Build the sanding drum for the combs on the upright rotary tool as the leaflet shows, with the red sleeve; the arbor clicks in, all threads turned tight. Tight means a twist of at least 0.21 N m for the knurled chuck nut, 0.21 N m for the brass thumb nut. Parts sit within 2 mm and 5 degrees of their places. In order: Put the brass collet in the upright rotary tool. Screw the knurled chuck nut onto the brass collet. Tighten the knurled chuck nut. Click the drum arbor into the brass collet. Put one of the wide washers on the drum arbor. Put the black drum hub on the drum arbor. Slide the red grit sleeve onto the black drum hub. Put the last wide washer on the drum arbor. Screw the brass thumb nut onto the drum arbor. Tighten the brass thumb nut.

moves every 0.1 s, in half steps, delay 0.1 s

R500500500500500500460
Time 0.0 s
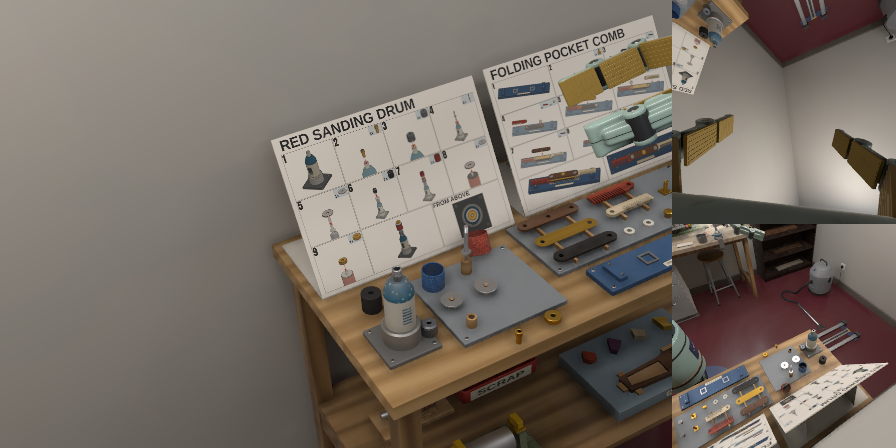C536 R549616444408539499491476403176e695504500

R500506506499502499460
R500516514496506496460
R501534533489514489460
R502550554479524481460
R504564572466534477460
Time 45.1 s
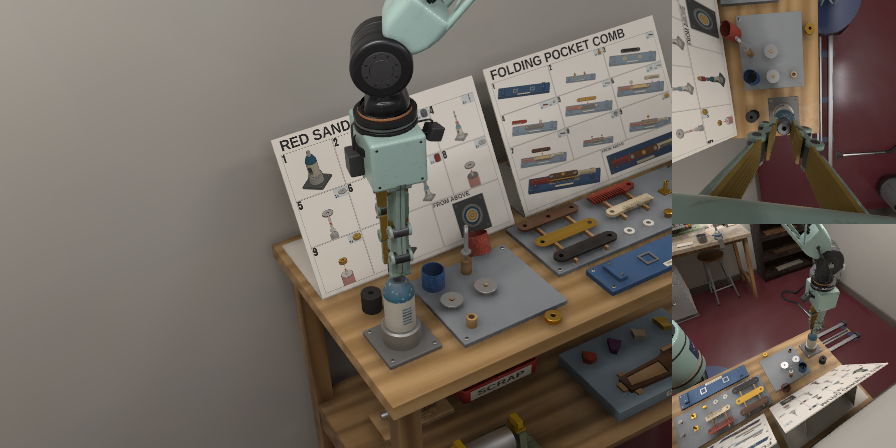C536 R501708509500600500524500403032e589544505

hold
R500500500500494500500
R500502500500466500500
R500502500500436500500
R500502500500420500500
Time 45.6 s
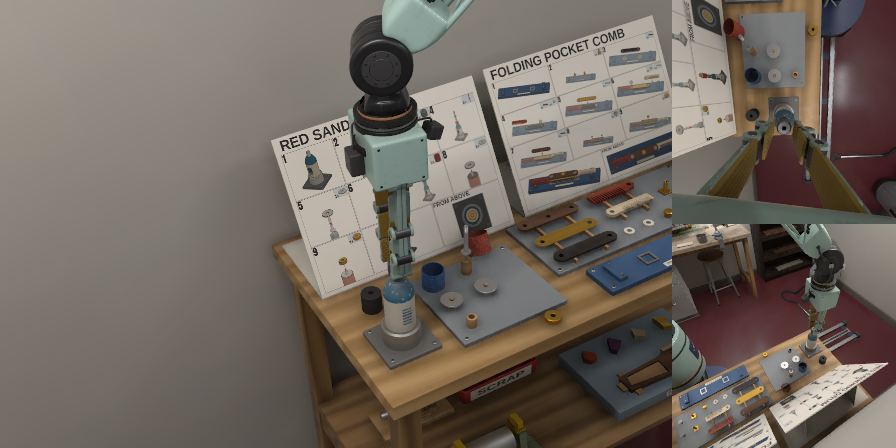C536 R501708509500600500539500408037e588544505

R500500500500416500500
R500500500500416500500
R500500500500416500500
R500500500500416500500
R500500500500416500500
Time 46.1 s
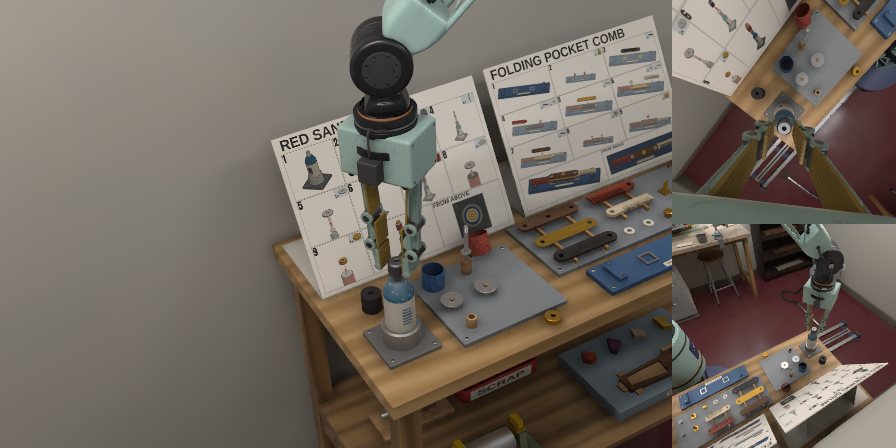C536 R501708509500600500591500459037e588544505

R500500500500416500500
R500500500500416500500
R500500500500416500500
R500500500500416500500
R500500500500416500500
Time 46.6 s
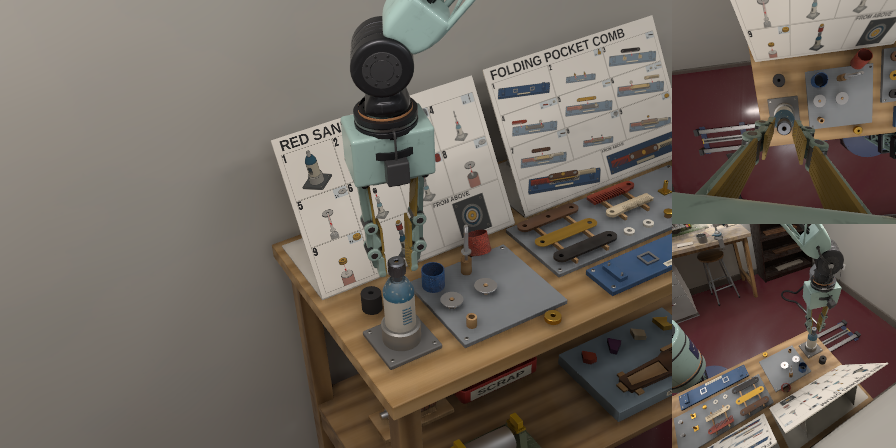C536 R501708509500600500594500533037e589544505

R500500500500416500500
R500500500500416500500
R500500500500416500500
R500500500501416499500
R500500500501418499500
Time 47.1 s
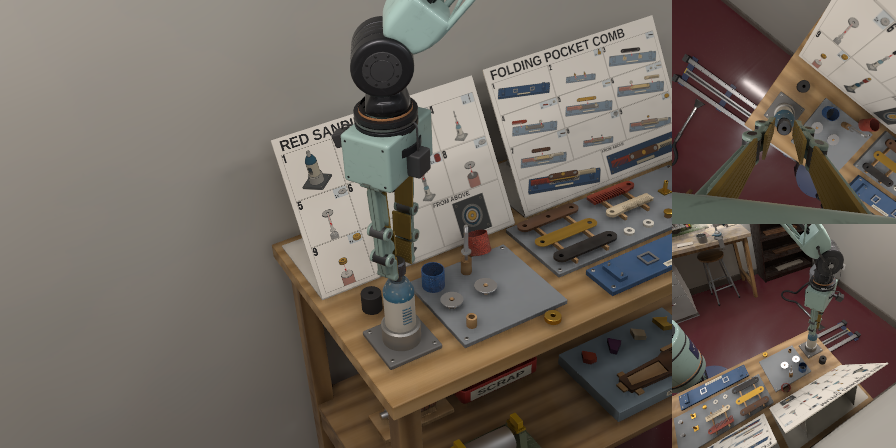C536 R501708509500600500545500589037e588544505

R500500500500418500500
R500500500500416500500
R500500500500416500500
R499500499500416500500
R500500500500416500500
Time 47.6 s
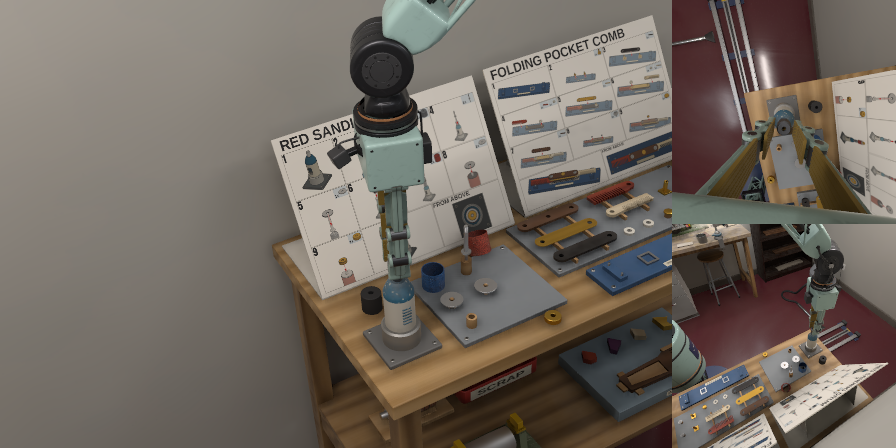C536 R501708509500600500472500596037e588544505

R500500500500416500500
R500500500500416500500
R500500500500416500500
R500500500500416500500
R500500500500416500500
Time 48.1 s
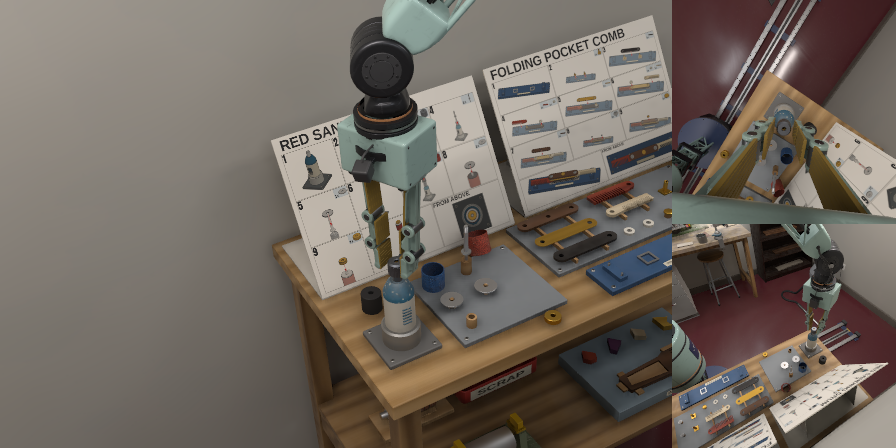C536 R501708509500600500414500550037e588544505

R500500500500416500500
R500500500500418500500
R500500500500418500500
R500500500500416500500
R500500500500416500500
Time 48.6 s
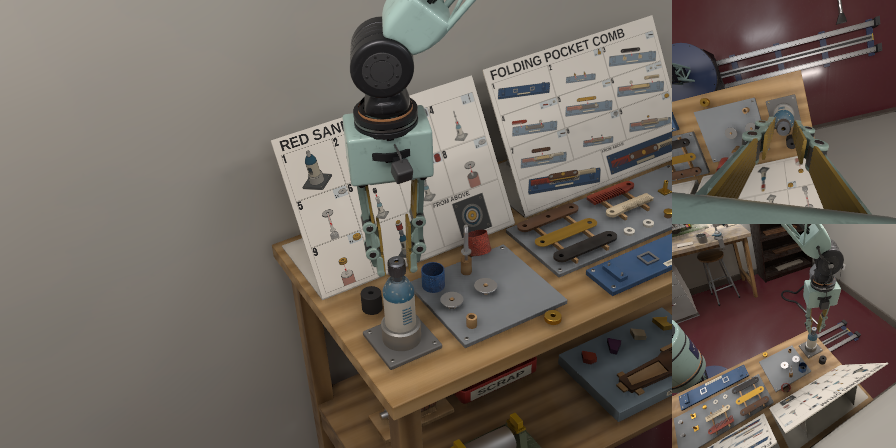C536 R501708509500600500403500477037e588544505

R500500500500416500500
R500500500500416500500
R500500500500416500500
R500500500500416500500
R500500500500422500481
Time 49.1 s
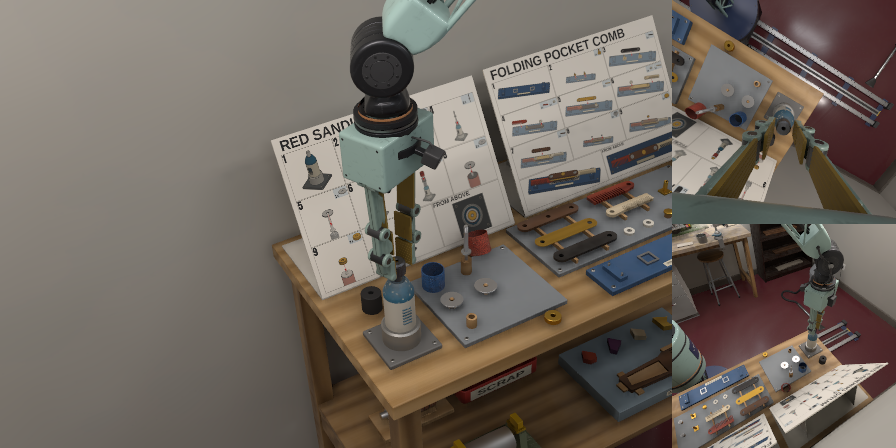C536 R501708509500600500445500416037e588544505

R500500500500450500500
hold
hold
hold
hold
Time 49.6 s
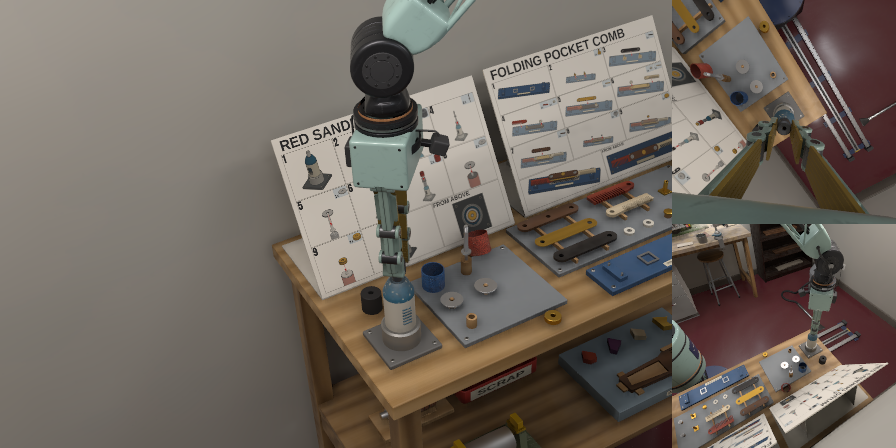C536 R501708509500600500472500404026e588544505

hold
hold
R500500500500534500500
R500500500500568500500
R500500500500584500500
R499500499500584500500
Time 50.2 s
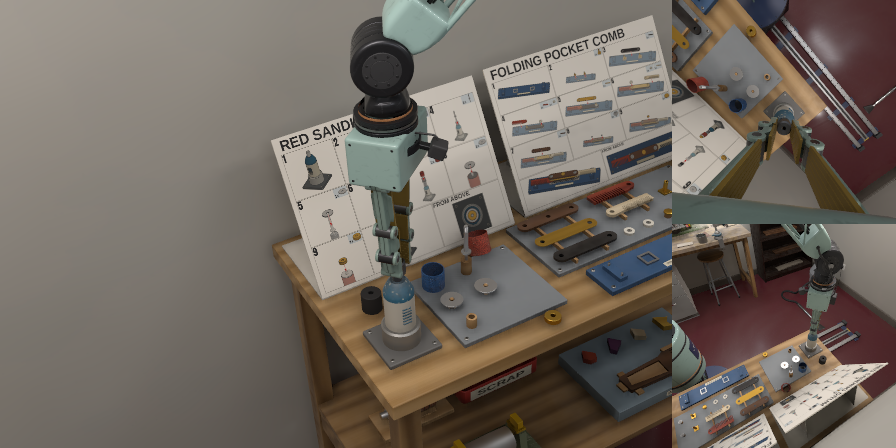C536 R501708509500600500444500417026e588544505

R499500499500584500500
R499500499500584500500
R500500500500584500500
R500498500500584500500
R499498499500584500500
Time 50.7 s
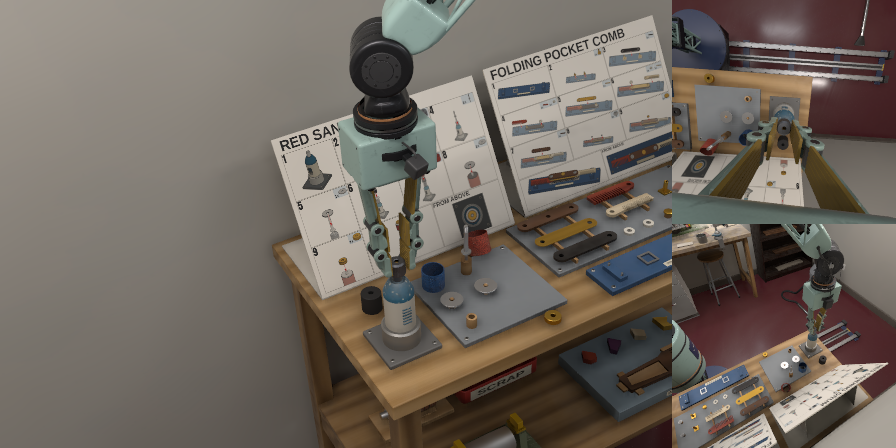C536 R501708509500600500403500478026e588544505

R499498499500584500500
R499498499500584500500
R499498499500584500500
R499498499500584500500
R499498499500584500500
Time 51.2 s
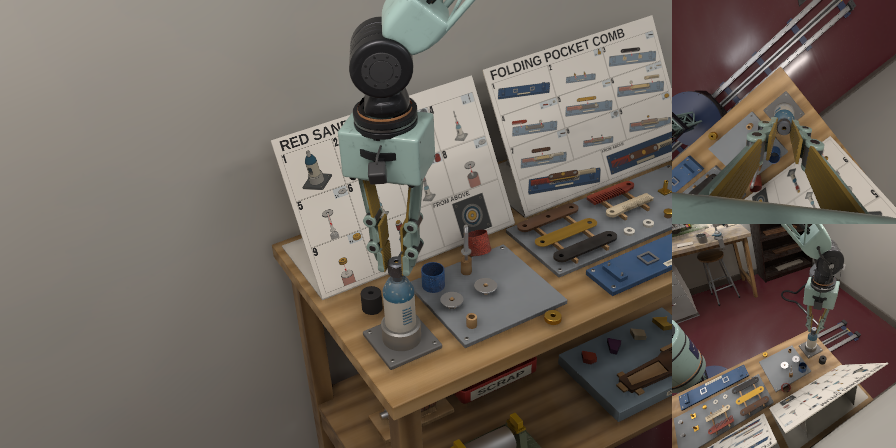C536 R501708509500600500414500551026e588544505

R499498499500584500500
R499498499501584501500
R499498499501584501500
R499498499500584500500
R499498499500584500500
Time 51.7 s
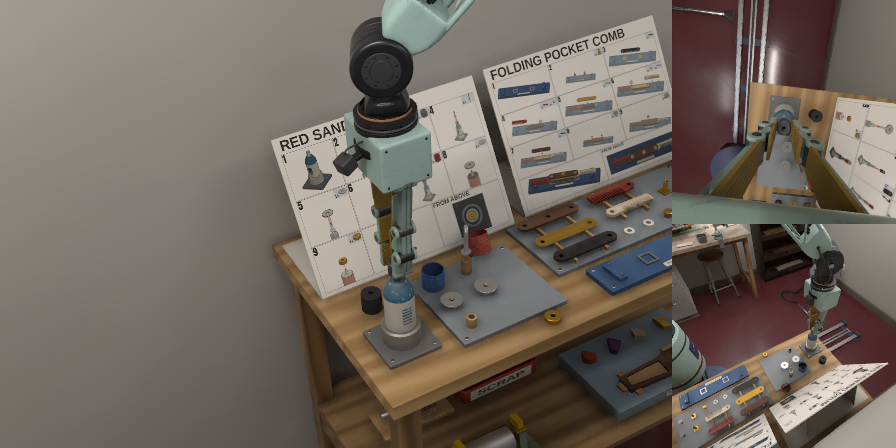C536 R501708509500600500473500596026e588544505

R499498499501584501500
R499498499501584501500
R499498499500580500500
R499498499500562500500
R499498499500540500500
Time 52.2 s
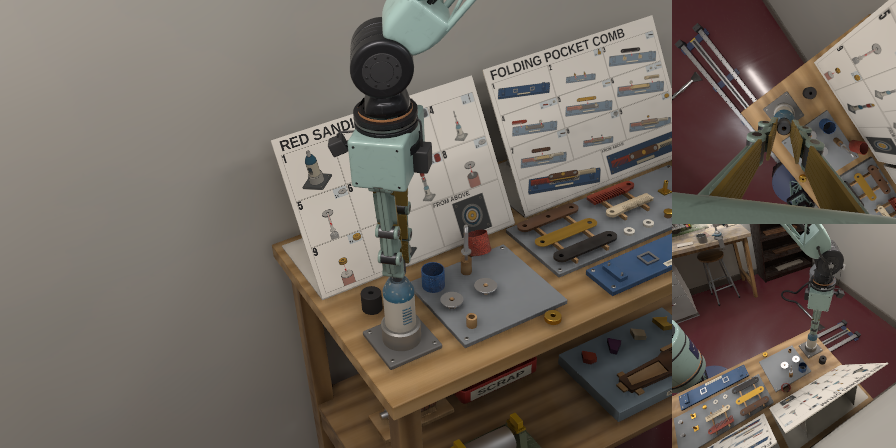C536 R501708509500600500544500590026e588544505

R499498499500528500500
R500498500500528500500
R500498500500528500500
R499498499500530500500
R499498499500550500500
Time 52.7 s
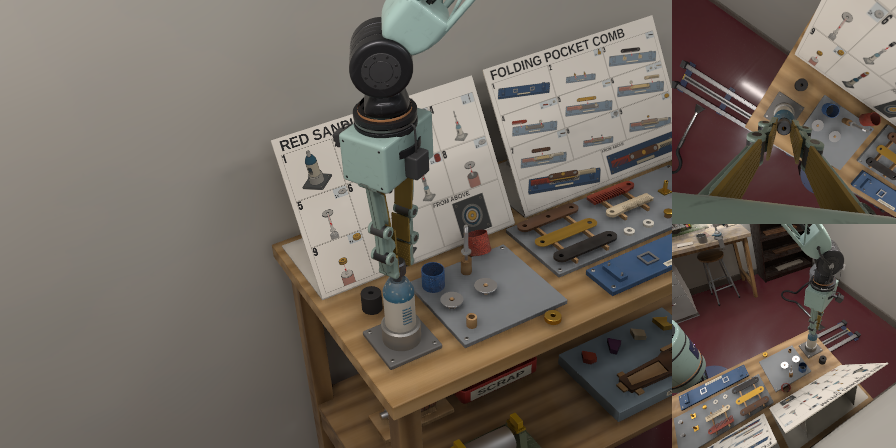C536 R501708509500600500567500574026e588544505

R499498499501570501500
R500498500501582501500
R500498500500584500500
R500498500499584501500
R500498500499584501500
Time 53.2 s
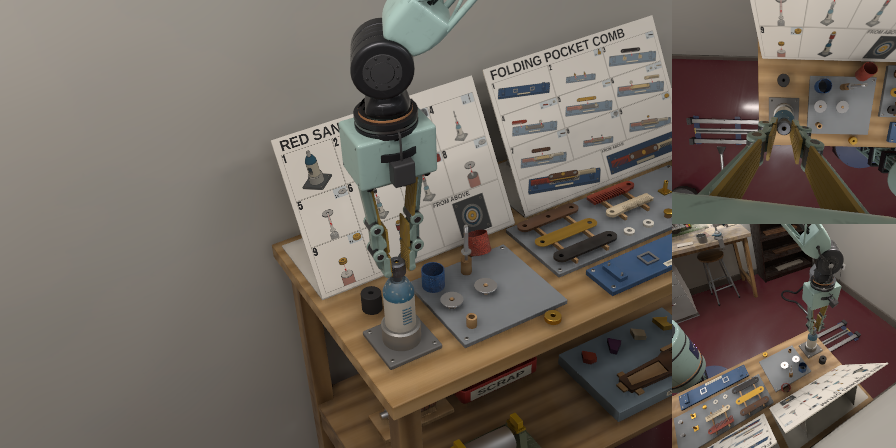C536 R501708509500600500598500518026e588544505

R500498500500584500500
R500498500500584500500
R500498500500584500500
R500498500500584500500
R500498500500584500500
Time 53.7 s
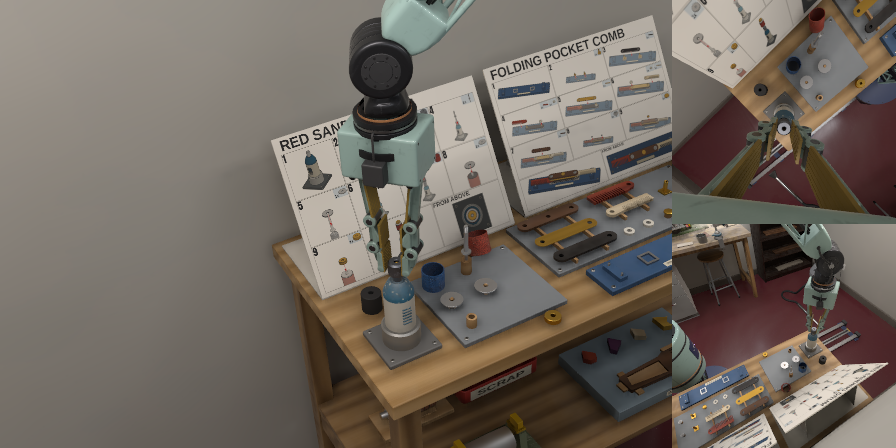C536 R501708509501600500584500446026e588544505

R500498500501584501500
R500498500501584501500
R500498500501578501500
R500498500501550501500
hold
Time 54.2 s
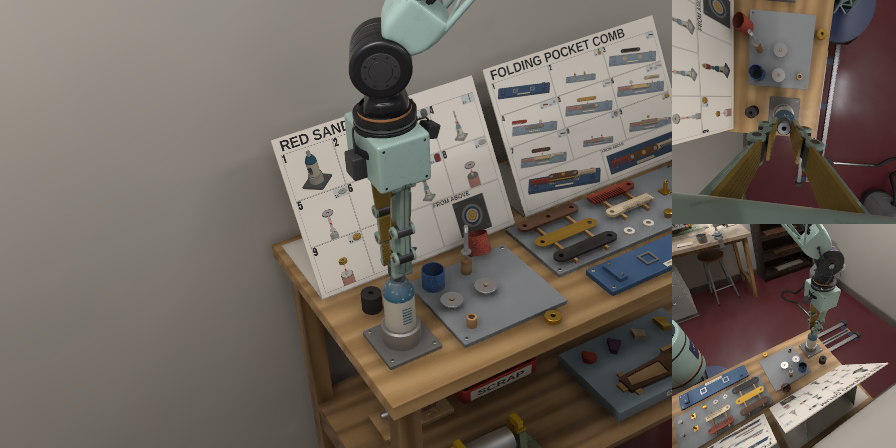C536 R501708509501600500527500404026e588544505

hold
R500498500500500500500
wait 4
R500496500
hold
hold
R500496500500500500510
hold
hold
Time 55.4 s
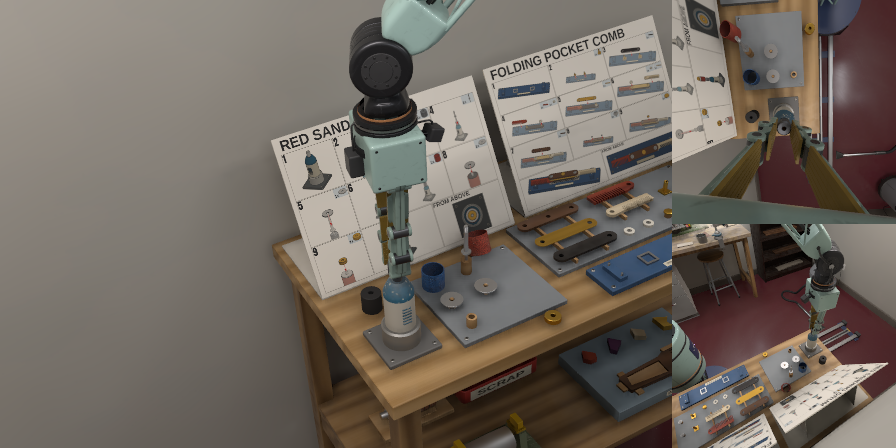C536 R501708509500600500524500403027e588544505

hold
hold
hold
R500500500500482500500
R500502500500450500500
R500502500500424500500
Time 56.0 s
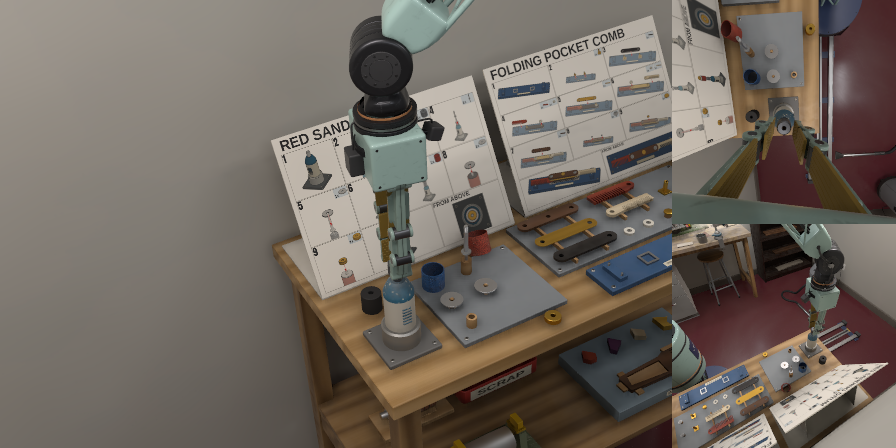C536 R501708509500600500532500405037e588544505

R500502500500416500500
R500500500500414500500
R500500500500414500500
R500500500500416500500
R500500500500416500500
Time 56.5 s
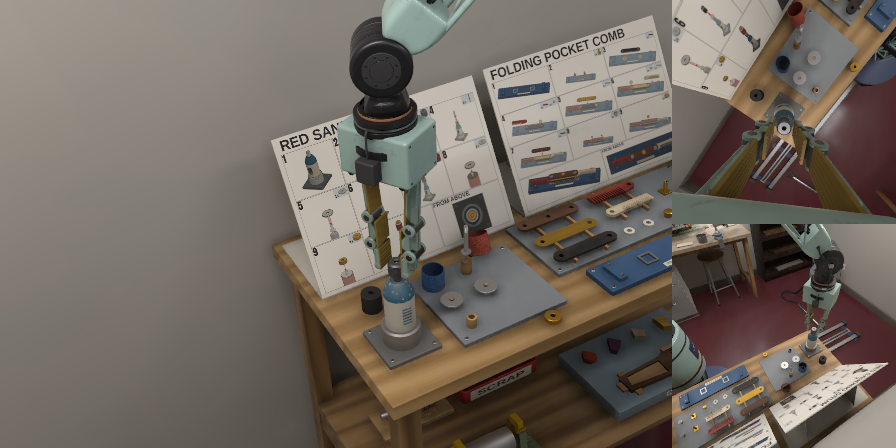C536 R501708509500600500588500453037e588544505

R500500500500416500500
R500500500500416500500
R500500500500416500500
R500500500500416500500
R500500500500416500500
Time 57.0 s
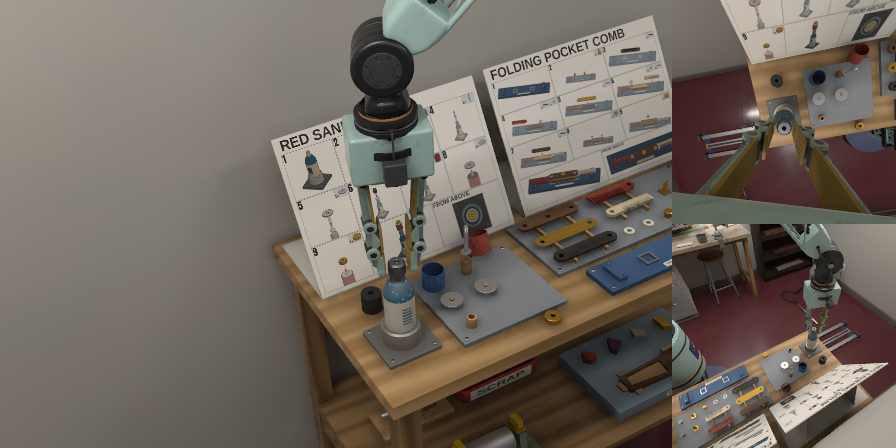C536 R501708509500600500596500527037e588544505

R500500500500416500500
R500500500500416500500
R500500500500416500500
R500500500501416499500
R500500500501416499500
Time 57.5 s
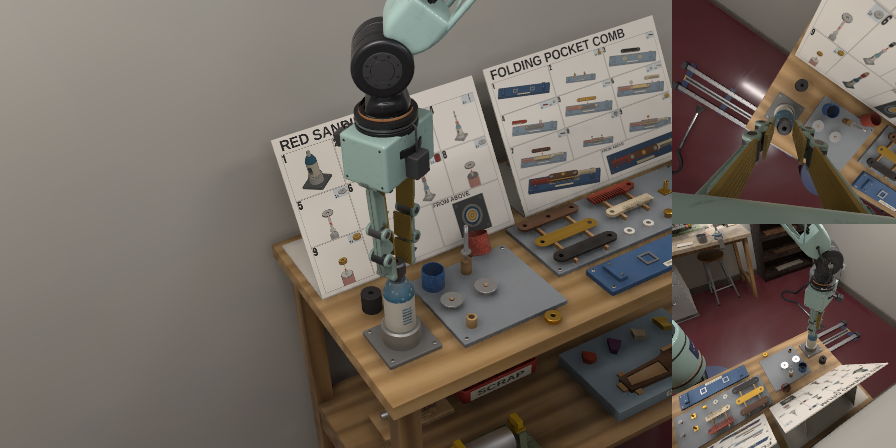C536 R501708509500600500551500586037e588544505

R500500500500416500500
R500500500500414500500
R500498500500414500500
R500500500500416500500
R500500500500416500500
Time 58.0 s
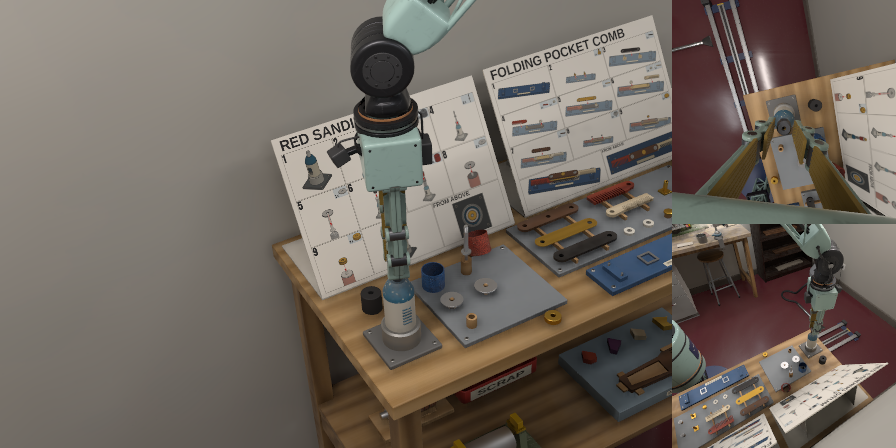C536 R501708509500600500477500597037e589544505

R500500500500416500500
R500500500500434500481
R500500500500466500500
R500500500
hold
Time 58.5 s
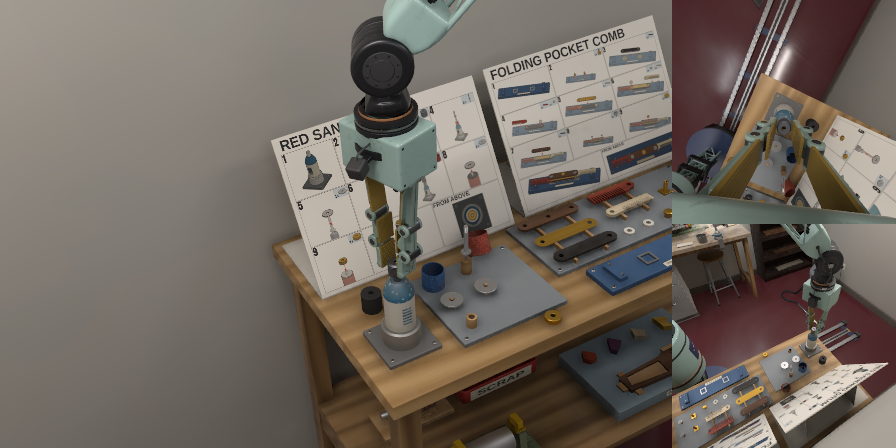C536 R501708509500600500430500572027e589544505

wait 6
R500502500
hold
hold
R499502499500534500500
R499502499500570500500
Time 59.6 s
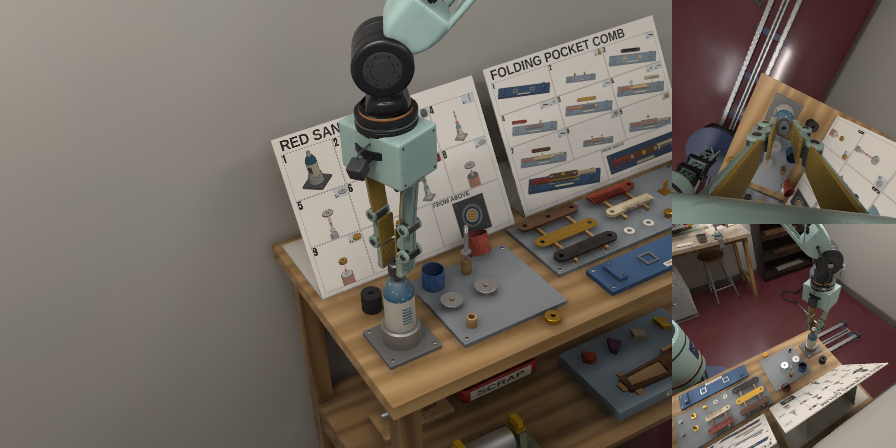C536 R501708509500600500437500577026e589544505

R499502499500586500500
R500502500500586500500
R500502500500586500500
R500502500500588500500
R499502499500588500500
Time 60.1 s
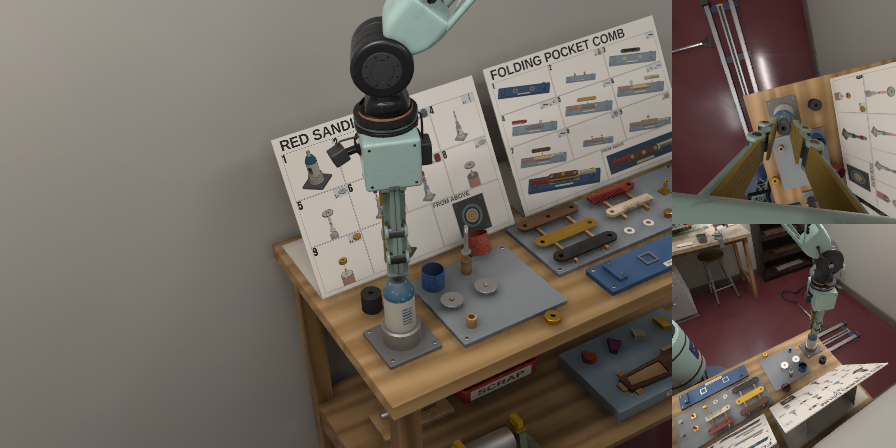C536 R501708509500600500509500600026e588544505

R499502499500586500500
R499502499500586500500
R500502500500586500500
R500502500500586500500
R499502499500586500500
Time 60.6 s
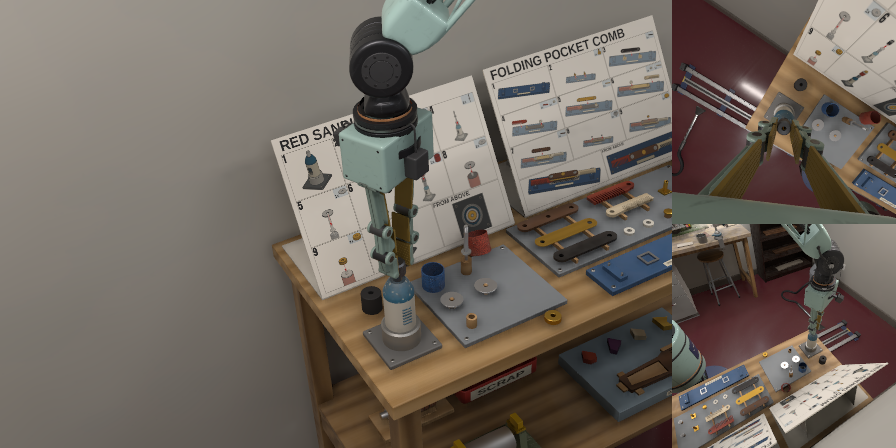C536 R501708509500600500576500565026e588544505

R499502499500588500500
R499502499500588500500
R499502499500586500500
R499502499501586501500
R499502499501588501500
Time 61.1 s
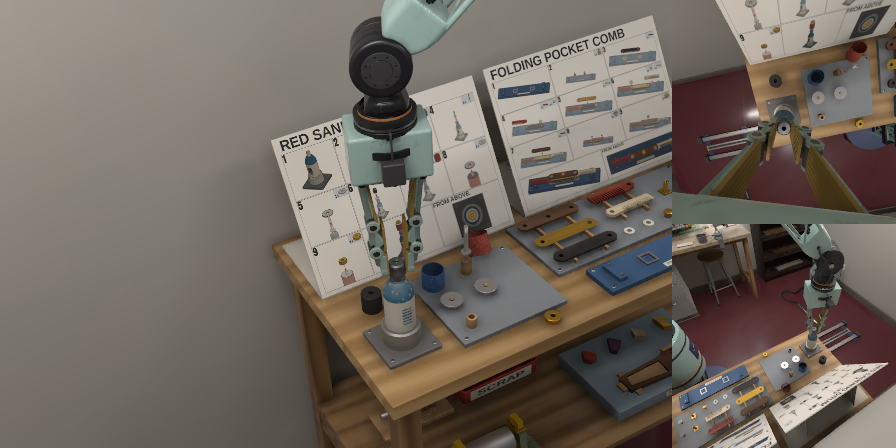C536 R501708509500600500600500495026e588544505

R499502499500574500500
R500502500499542501500
hold
hold
R500500500501502499515
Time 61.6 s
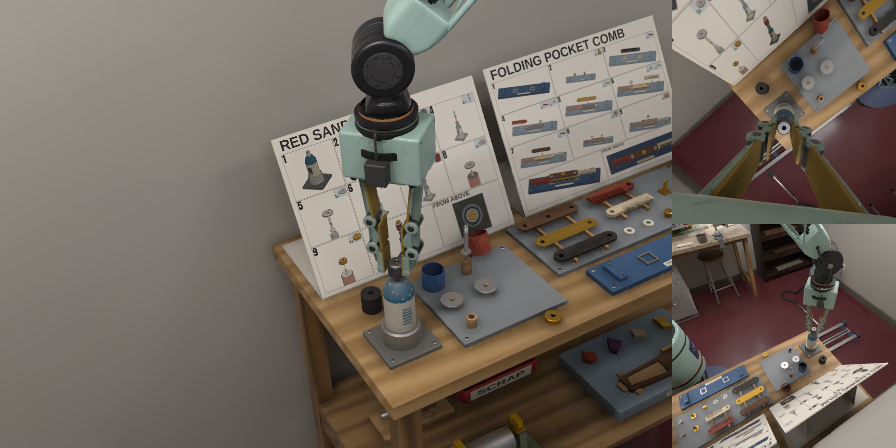C536 R501708509500600500593500463027e589544505

hold
hold
hold
hold
hold
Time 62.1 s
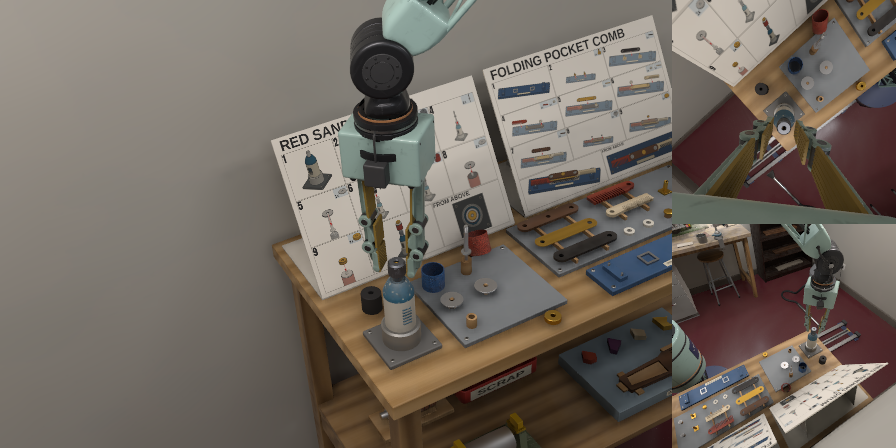C536 R501708509500600501592500462042e588544505

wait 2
R500488503499498501500
R504476507500494503500
R524472527501476510500
R542482546504458516500
R555490558505442520500
R553498557510434521500
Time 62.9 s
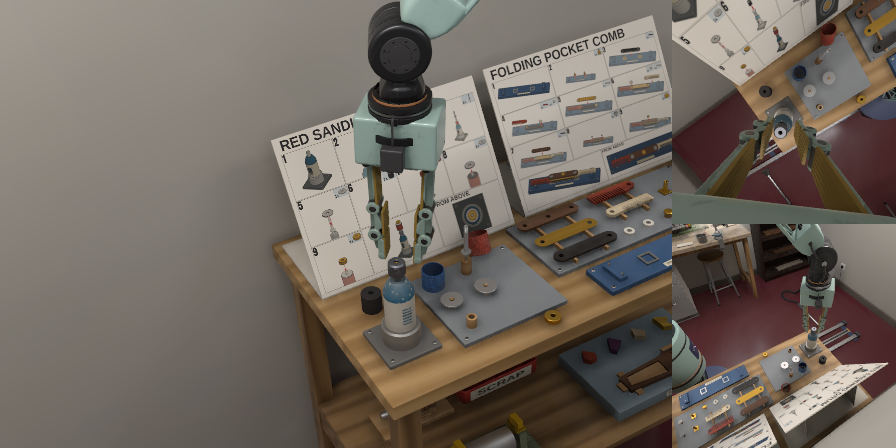C536 R507704515492600501598508482042e599535509

R550504554514432520500
R546506553518434519482
R542506548522436517500
R541508544524438516500
R538508539524444513500
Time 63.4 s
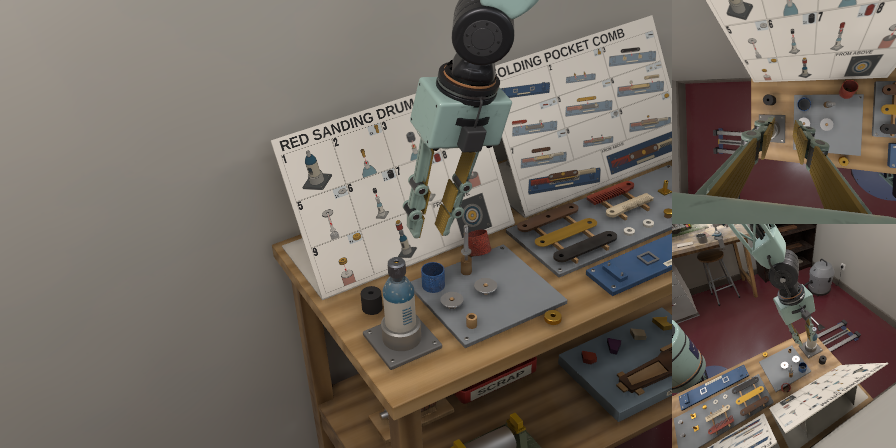C536 R519705529472596504588524542026e612528515

R532510536524452510500
R528510531523458509500
R528510531521460507500
R529510536521462504500
R528510540521464504500
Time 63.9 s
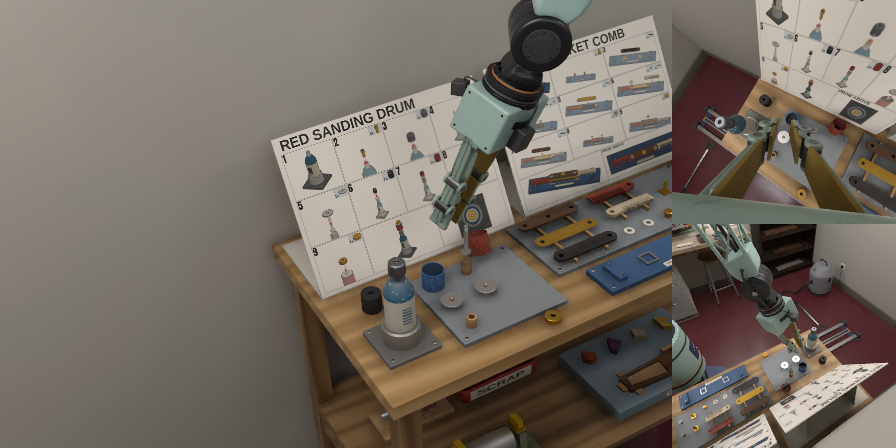C536 R527708537460591508560519578024e615526519

R529514538524466504500
R534522543525466503500
R536530543525466500500
R527530530518474499500
R513524516513486499500
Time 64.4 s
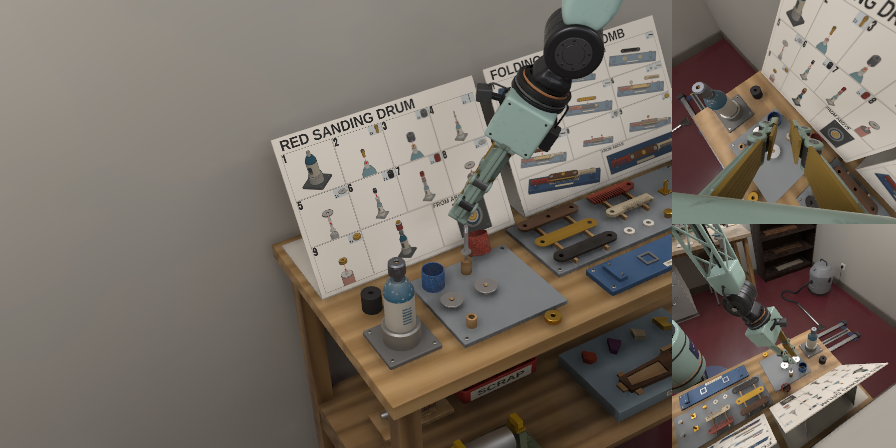C536 R535713547454588512532503595024e613528525

R504514507
hold
hold
R499498499500500500500
hold
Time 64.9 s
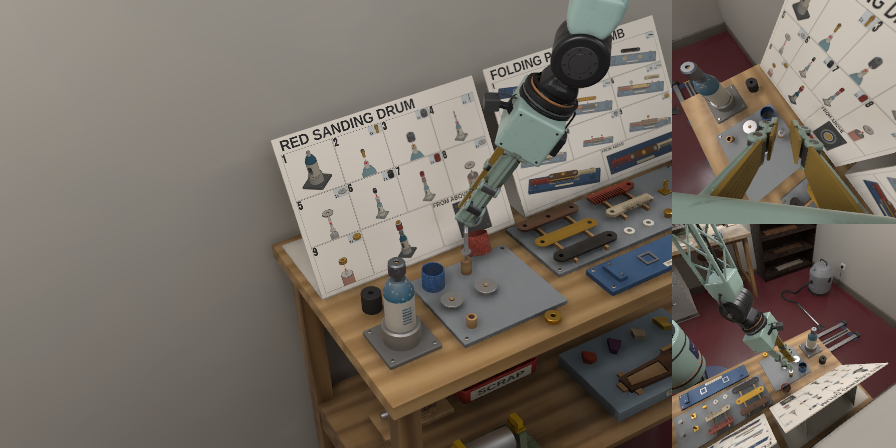C536 R536715548454588514528500596024e611529526

R500500500
hold
hold
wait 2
R500508500
R500516500
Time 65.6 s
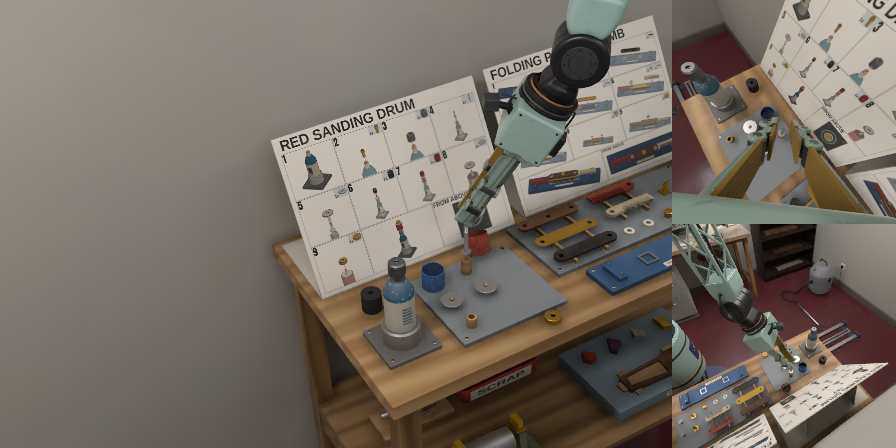C536 R536716548454588514528500596024e611530526

R500530500
R500538500
R500544500
R500540500
R501530499
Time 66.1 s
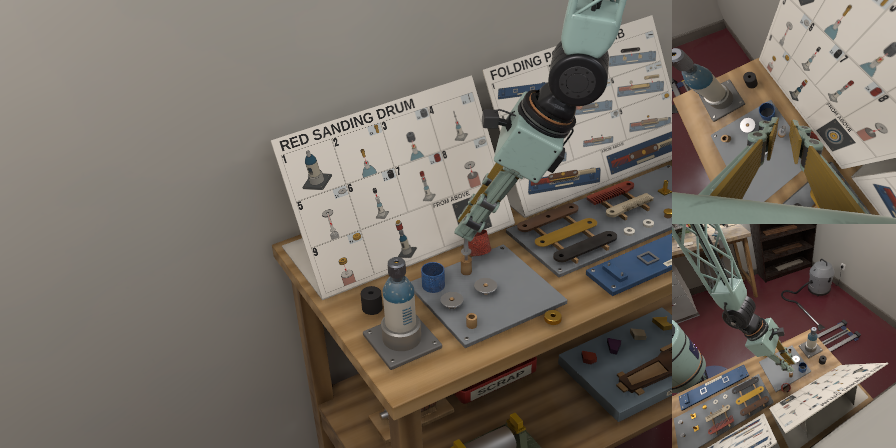C536 R535725548454588514528500596024e602536528

R501518499
R501508499
hold
hold
R500500500500500500476
hold
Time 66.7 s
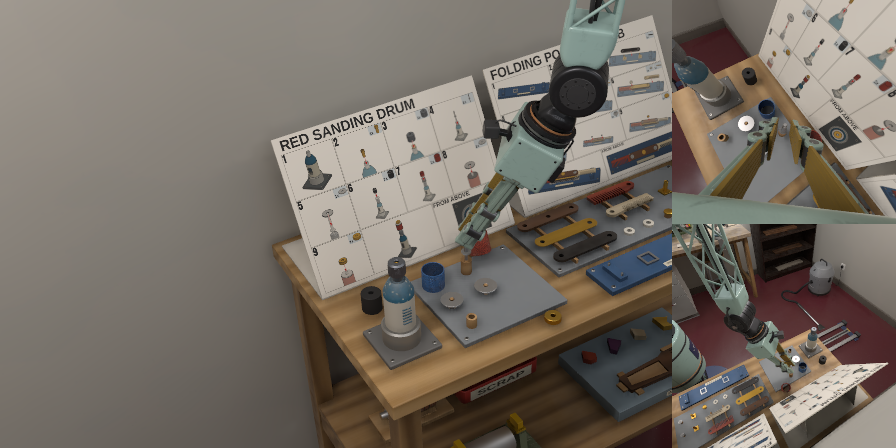C536 R536727548454588514528500596024e599538529

hold
hold
hold
hold
hold
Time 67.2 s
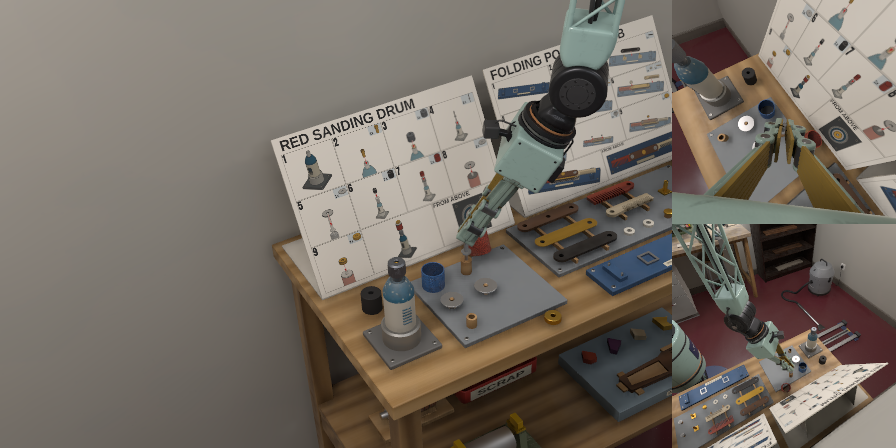C536 R536727548454588514528500596006e599538529

hold
R500486500
R500472500
R501454501
R500444500
R494426494500498503500
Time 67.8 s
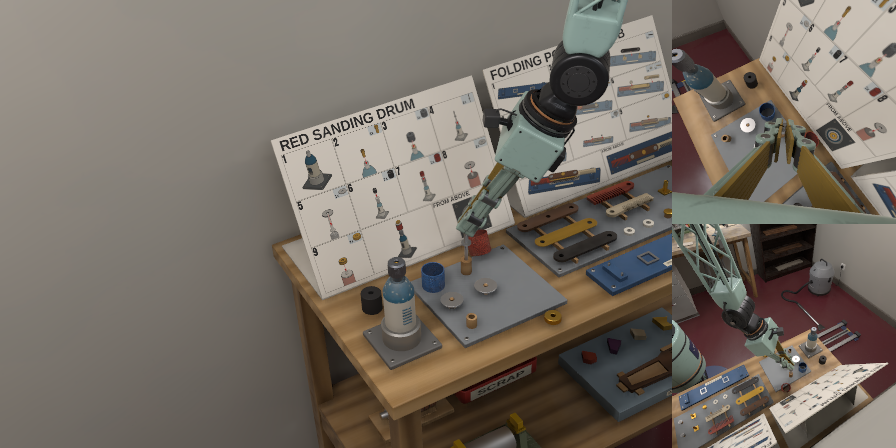C536 R536719548454587514528500596006e607532527

R489412486501498504500
R475406471503494506500
R464404457503492506500
R450412443500488503500
R443422433499486501500
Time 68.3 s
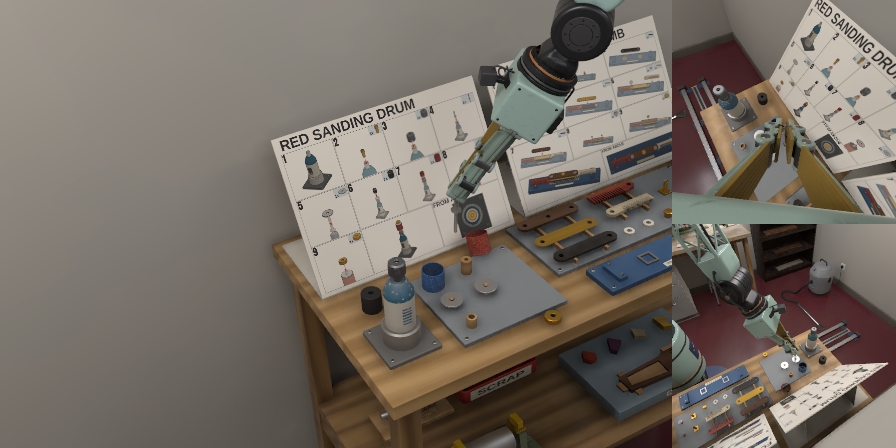C536 R529696539450586512523499597006e626520517

R436436423497484500500
R431448416499484499500
R429460410499484499500
R427472406499486499500
R434484413499486501500
